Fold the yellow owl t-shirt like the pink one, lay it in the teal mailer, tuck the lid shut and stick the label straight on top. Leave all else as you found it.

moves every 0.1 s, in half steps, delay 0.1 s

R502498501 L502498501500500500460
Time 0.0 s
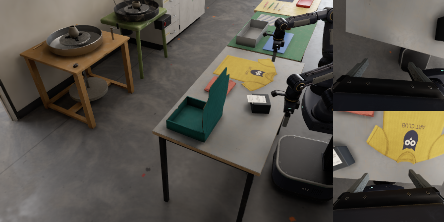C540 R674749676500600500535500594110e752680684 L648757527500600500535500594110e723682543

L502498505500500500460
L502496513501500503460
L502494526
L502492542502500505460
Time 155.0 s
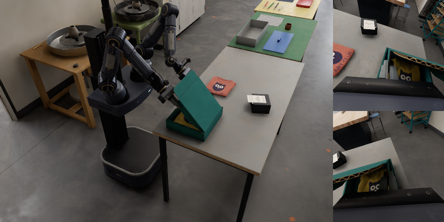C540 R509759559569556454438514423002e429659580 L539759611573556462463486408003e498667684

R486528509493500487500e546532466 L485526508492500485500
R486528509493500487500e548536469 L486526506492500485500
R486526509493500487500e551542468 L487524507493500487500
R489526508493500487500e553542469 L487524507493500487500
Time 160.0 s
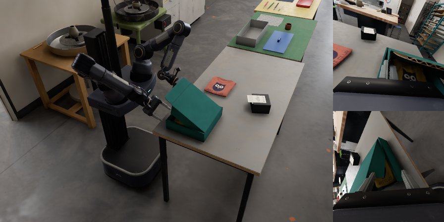C540 R488769555572569501437566458071e391673543 L533772614584531455459482411003e515687665

R510498503534500496507
R511496506534500491500e486536467
R511496508536500488500e488540464
R514496512534500487500e492544464
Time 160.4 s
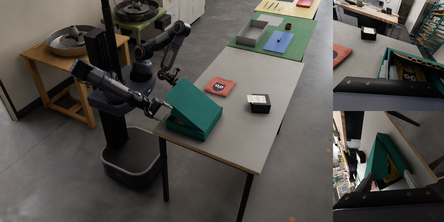C540 R490769555574564519439576478085e389678539 L533772614584531455459482411003e515687665

R514498512535500485500e494550460
R515498515535500485500e494554460
R516500513537500486500e495562459
R516500513536500488500e496566461
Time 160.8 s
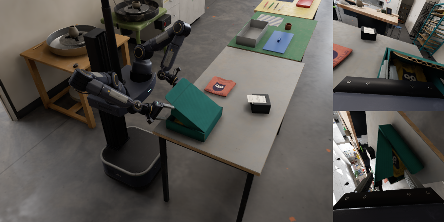C540 R494769558580549534448585500085e387687531 L533772614584531455459482411003e515687665

R517500511534500487500
R518498512533500486500
R520500513529500488500
R521504511
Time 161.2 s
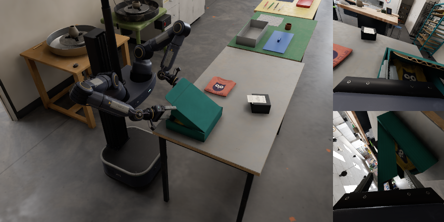C540 R498769560584531545456587522085e387701523 L533772614584531455459483410003e515687666

R523506512
R526508511
R526510511
R523508512
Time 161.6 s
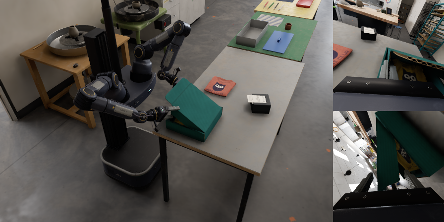C540 R503771562584529546457587525085e390708520 L533772614584531455459483410003e515687665

R518506509
R512504507
R507502504
hold
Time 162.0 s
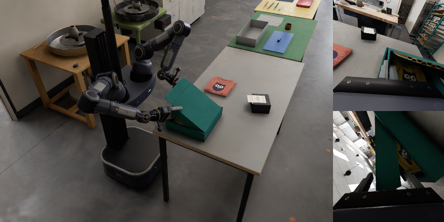C540 R506772563584529546457587525085e394712519 L533772614584531455459483410003e515687665

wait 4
R501498503
hold
hold
hold
R499498502500500500497
hold
hold
hold
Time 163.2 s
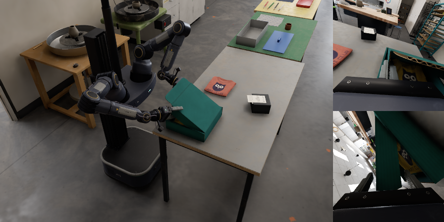C540 R507772563584529546457586525085e395712518 L533772614584531455459483410003e515687665

R498500504500500500497
hold
R499498502500500500497
hold
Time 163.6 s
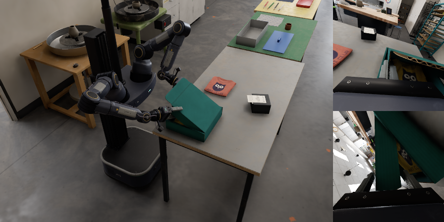C540 R507772563584529546456586525079e395712518 L533772614584531455459483410003e515687665

R499498502500500500497
hold
R501500503500500500497
hold
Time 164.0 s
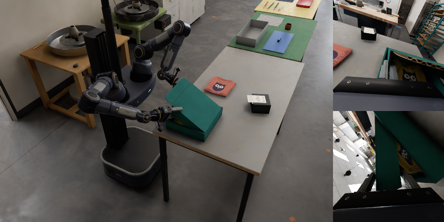C540 R507772563584529546456586525073e395712518 L533772614584531455459483410003e515687665

R499498502500500500497
hold
R498498504500500500497
hold
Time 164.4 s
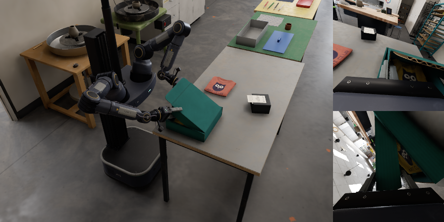C540 R507772563584529546456586525067e395712518 L533772614584531455459483410003e515687665

R499498502498500499497
hold
R499500502500500500497
Re499510497
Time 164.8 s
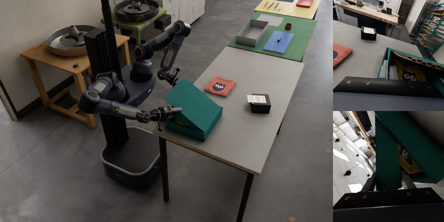C540 R507772563584529546457587525062e395712518 L533773614584531455459483410003e515687665

R498500504500500500497
hold
hold
hold
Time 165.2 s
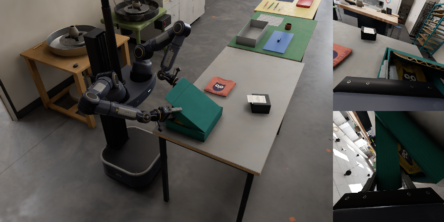C540 R507772563584529546457587525060e394713518 L533773614584531455459483411003e515687665

L499498502500500500527
hold
hold
hold
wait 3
